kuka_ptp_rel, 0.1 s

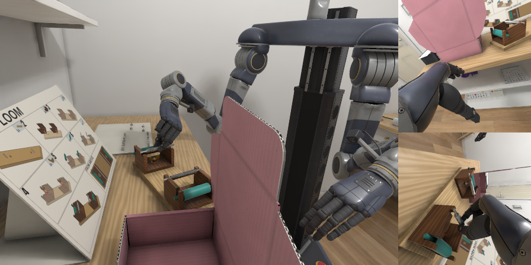R joints 23 27 -10 103 44 -91 -90, 538 -202 93, 61 -10 -79, 16 99 0, 1, tips 15 35 125, 16 58 126, 6 45 64, -10 42 57, -22 41 52. L joints 35 7 -1 113 45 -88 -31, 442 258 48, 18 -31 -93, -95 20 -25, 96, tips 15 12 123, 21 -106 124, 4 -106 125, -13 -107 122, -28 -104 102. Torso joints 520. Base. Camera 926 368 391, -66 -67 -34, -72 69 3

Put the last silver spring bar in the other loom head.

R: PTP_REL {A1 0.05, A2 -0.42, A3 -0.01, A4 -0.18, A5 -0.06, A6 0.40, A7 -0.45}
R: GRIP(0.0)
